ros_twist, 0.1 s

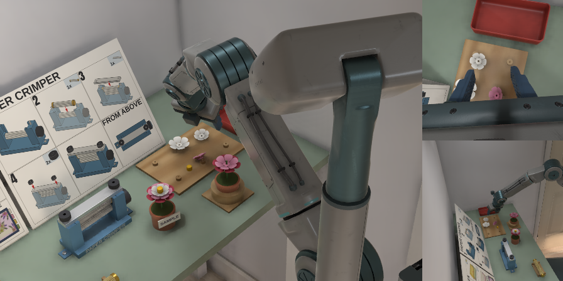R 711 -178 101, 28 -43 -86, -87 -48 -4, 56. Camera -467 574 1158, 66 -42 -62, -57 -82 -4

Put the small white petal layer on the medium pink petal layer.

twist: {linear: {x: 0.140, y: -0.052, z: -0.068}, angular: {x: -0.03, y: -0.10, z: -0.61}}
gripper: {position: 0.056}
